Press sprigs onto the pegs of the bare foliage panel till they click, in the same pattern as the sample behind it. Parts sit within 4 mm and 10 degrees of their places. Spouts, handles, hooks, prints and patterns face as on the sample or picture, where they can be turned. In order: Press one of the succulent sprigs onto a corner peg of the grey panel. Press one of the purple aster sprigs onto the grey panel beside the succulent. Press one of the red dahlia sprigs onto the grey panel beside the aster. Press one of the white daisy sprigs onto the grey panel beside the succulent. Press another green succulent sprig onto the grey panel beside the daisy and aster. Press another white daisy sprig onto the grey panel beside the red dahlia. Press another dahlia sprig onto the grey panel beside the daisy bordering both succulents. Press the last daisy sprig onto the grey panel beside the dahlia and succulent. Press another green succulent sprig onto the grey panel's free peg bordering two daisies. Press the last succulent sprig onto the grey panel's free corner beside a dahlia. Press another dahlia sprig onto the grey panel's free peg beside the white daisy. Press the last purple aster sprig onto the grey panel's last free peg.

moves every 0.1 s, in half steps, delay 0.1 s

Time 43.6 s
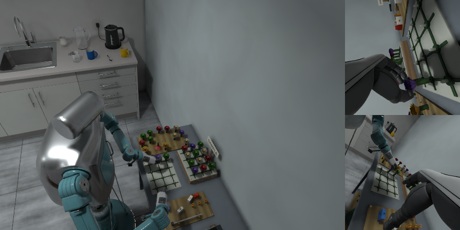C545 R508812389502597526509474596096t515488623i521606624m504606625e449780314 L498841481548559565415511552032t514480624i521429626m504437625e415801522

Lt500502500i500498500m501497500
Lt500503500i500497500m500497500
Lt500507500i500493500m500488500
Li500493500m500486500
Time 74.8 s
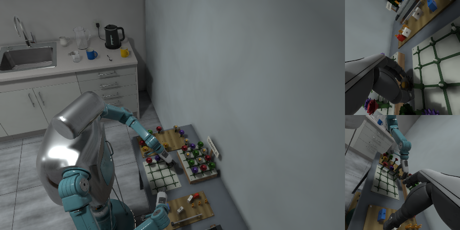C545 R508812389502597526509474596096t515488623i521606624m504606625e449780314 L518843473520595525418502558039t515482624i521427625m504428625e439788527

L500504498t502472493i499517496m501510497
L500506500t503466490i499521495m500512497
L498508500
L498514500m500512496
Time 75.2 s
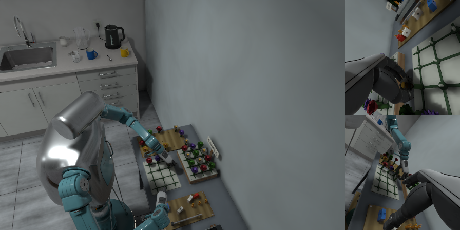C545 R508812389502597526509474596096t515488623i521606624m504606625e449780314 L518843473520595525418502558036t514480624i521429625m504429625e439789526

L500520502
L500522502t505467489
L500522502
L500520502
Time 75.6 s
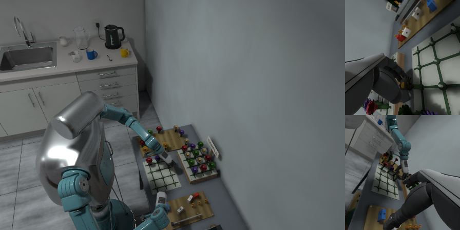C545 R507811389503597526509474596096t515488623i521606624m504606625e449780314 L518844473521595525418503558036t514481624i520430625m503430625e439789526

L498506502
L498492504
L500492502t504467490i500520494m501511497
hold
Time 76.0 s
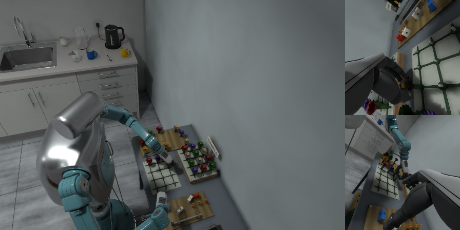C545 R508812389502597526509474596096t515488623i521606624m504606625e449780314 L518843473520595525418502558035t515480624i521429625m504430625e439789527

hold
hold
L500496500
hold
Lt501476493i499516495m501508497
